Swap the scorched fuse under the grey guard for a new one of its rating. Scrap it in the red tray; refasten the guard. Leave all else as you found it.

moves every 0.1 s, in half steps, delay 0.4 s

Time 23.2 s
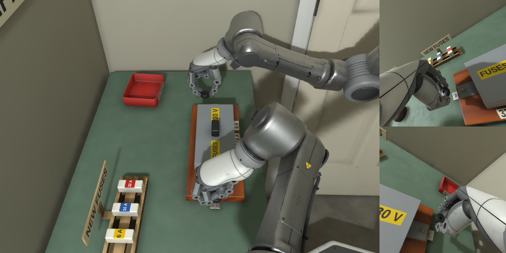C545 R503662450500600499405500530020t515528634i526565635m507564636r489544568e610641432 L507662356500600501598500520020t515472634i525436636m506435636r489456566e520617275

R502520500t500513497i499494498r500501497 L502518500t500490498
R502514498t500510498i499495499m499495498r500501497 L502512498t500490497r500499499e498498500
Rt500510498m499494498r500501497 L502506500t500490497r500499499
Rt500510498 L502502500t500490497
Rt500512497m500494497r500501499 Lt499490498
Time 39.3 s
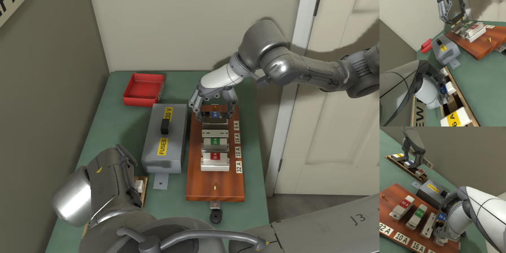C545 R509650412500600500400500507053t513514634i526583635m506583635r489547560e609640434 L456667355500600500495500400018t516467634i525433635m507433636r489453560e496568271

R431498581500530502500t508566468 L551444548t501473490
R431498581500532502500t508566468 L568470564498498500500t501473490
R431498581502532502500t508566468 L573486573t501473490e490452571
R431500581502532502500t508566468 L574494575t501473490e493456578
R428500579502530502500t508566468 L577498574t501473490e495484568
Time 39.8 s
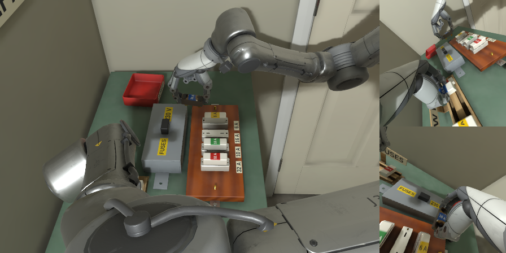C545 R493649429501600499404501527053t513514634i526583635m506583635r489547560e597634436 L459651357500600500495500400018t516467634i525433635m507433636r489453560e495554268

R428498579502528502500t508566468 L579498572t501473490
R430498577502526502500t508566468 L581500569502498500500t501473490
R435508570503524504500t508566468 L577500570t501473490
R444524562503520504500t508566468 L575500572502498500500t501473490
R461534547502514502500t508566468 L575498572t501473490
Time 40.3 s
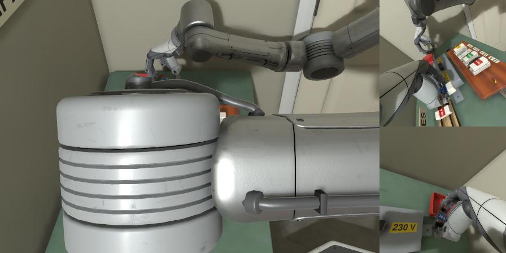C545 R474650450501600499415502553053t513514634i526583635m506583635r489547560e580624437 L476647376499600499496499400018t516467634i525433635m507433636r489453560e493542284

R484532525t508566468 L577498574t501473490
R497522507t508566468 L573500569t501473490e508536561
R502510500t508566468 L565504560t501473490
Rt508566468 L548514545502498500500t501473490
Rt508566468 L529528526t501473490
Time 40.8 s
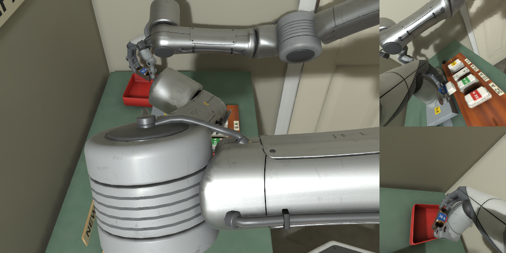C545 R457655467502600499427502569053t513514634i526583635m506583635r489547560e563610436 L496647396500600499497499400018t516467634i525433635m507433636r489453560e493558292

R501496496500500502500t508566468 L514536510t501473490
Rt508566468 L504534501t501473490
Rt508566468 L504524497t501473490
Rt508566468 Lt500473490
Rt508566468m500469488 L504500497t500473490
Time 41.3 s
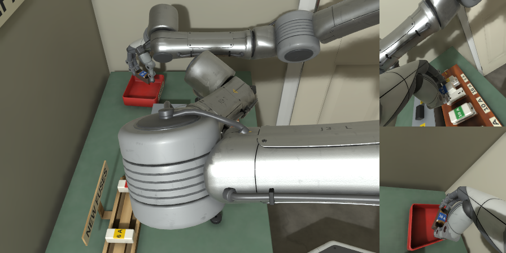C545 R457658469501600500428501569053t513514634i526583635m506583635r489547560e563610435 L510651411500600499498499400018t516467634i525433635m507433636r489453560e495568304

Rt508566468 Lt500473490
Rt508566468m499469488 Lt500473490
Rt508566468 Lt500473490
Rt508566468 Lt500473490
Rt508566468 Lt500473490
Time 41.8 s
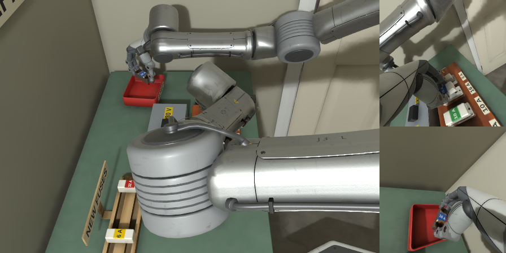C545 R457658469500600500428500569053t513514634i526583635m507583635r489547560e563611435 L511656411500600500498500400018t516467634i525433635m507433636r489453560e496573305

Rt508566468 L502498498t500473490
R503496495t508566468 L501498496t500473490
Rt508566468 Lt500473490
Rt508566468 Lt500473490
Rt509566468 Lt500473490
Rt509566468 Lt500473490
Rt509566468 Lt500473490
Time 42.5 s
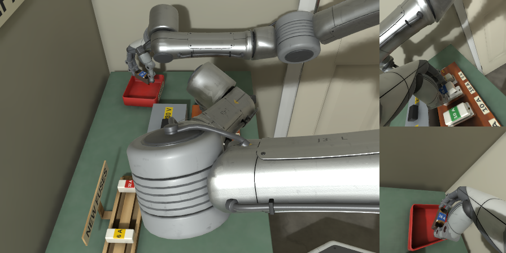C545 R457658468500600500428500569053t513514634i527582635m509583635r489547560e563611435 L511656411500600500498500400018t516467634i525433635m507433636r489453560e496573304

R504508497500504500500t509566468 L502504500500502500500t500473490
R503522495500508500500t509566468 L502508500500504500500t500473490
R503534495t509566468 L502508498t500473490
R504536497502504500500t509566468 L502506498t500473490
R504530497t509566468 L502506498t500473490
R504520497t509566468 L502506500t500473490
R504514497t509566468 L502506500t500473490
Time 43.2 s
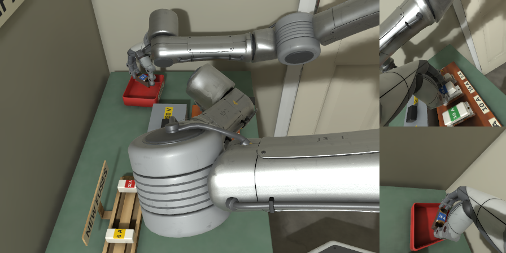C545 R457662468500600499430500571053t513514634i527582635m509583635r489547560e563611434 L511658411500600500496500400018t516467634i525433635m507433636r489453560e496574305

R504510497t509566468 L504506497t500473490
Rt510566468 L504506497t500473490
Rt510566468 L502508498t500473490
Rt510566467 Lt500473490
Rt510566467 Lt499473490
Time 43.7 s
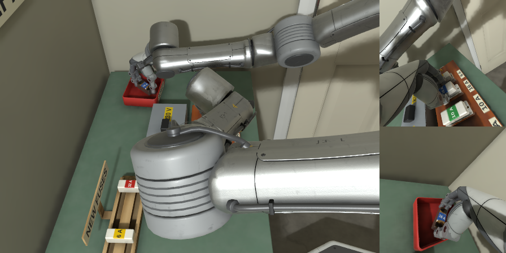C545 R457669468500600500431500572053t513514634i527582635m509583635r489547560e562611431 L510660411500600500496500400018t516467634i525433635m507433636r489453560e497575305

Rt510566467 Lt499473490
Rt510566467 Lt499473490
Rt507554480i496474493m497476492 Lt499479493i499510497m499510496
R502502498t502520498i498491499m499491499 Lt500493498i500503499m500504499
Rt500499500i501500500m501500500 Lt500501500i500499500m500499500
Ri501500500m501500500 L502500498
Rt500500499i500501500m501501500 Li499499500m500499500
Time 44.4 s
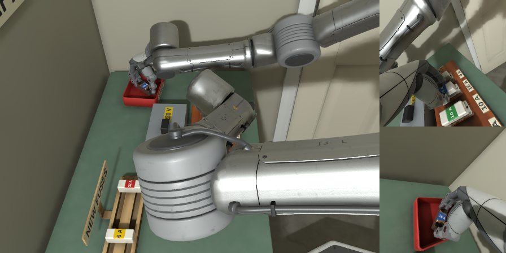C545 R457669468500600500431500572053t513514634i527582635m509583635r489547560e561611431 L511661411500600500496500400018t516467634i526433635m507433636r489453560e497576305

Rt500501500m500501500 Lt500500499i500499500m500499500
Rt500499500i500503500m500503500 Lt500502500i500497500m500496500
R504498499t499496500i500507500m499506500r500499503 Lt499504500i500496500m500494500
R504496499t499495499i499510499m498509499r500499505 Lm500493500
R504490499t500497500i499508500r500499506 L502490500t500502500m500493501
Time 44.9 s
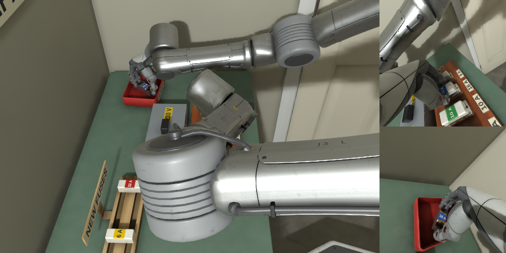C545 R457670468500600500431500572058t512511634i527584635m509585636r489547560e561611431 L511661411500600500496500400022t515470634i525431635m507432636r489453560e497576305

R502482500t500501500i499503500m499504500r500499506 L502482500t500499500m500493501
R502474500i499499500m499500500r500499505 L502478500t500499500r500501502
R502464498i499497500m499498500r500498504 L502476498m500501500r500501505
R504456497t500502500e498488513 L501476496500502502500i500499500r500501506
R504450497i500499500m500498500r500499502 L501480496r500501506
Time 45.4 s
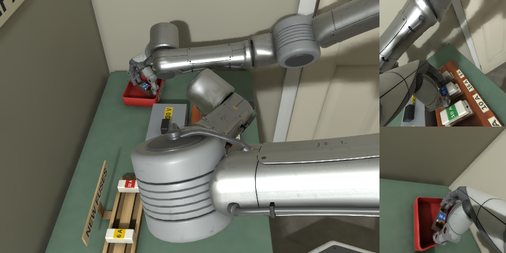C545 R457669468500600500431500572072t511507634i526595635m508594635r489546566e562611431 L510660411500600500496500400031t515474634i525427635m507425635r489453560e497576305

R504456497 L502488498500502500500m500501500r500501505
R502468498 Lm500501500r500502505
R502482498
L502498498
hold
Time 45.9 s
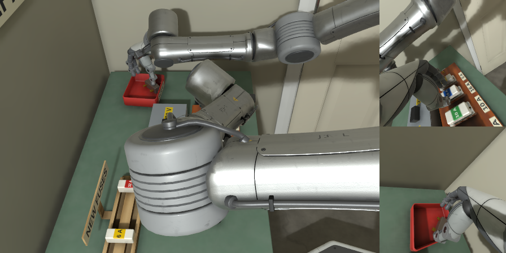C545 R457659468500600500431500572067t512509634i525592635m507593635r489543571e563611434 L510654411499600500495500400031t515473634i525426635m507425635r489455567e496572304

hold
Lt500497500i500503500m500504500
L502500498t501495500i500505500m500505500
Lm500505500
Lt501496500i500505500m500505500
Lt501497500i500505500m500505500
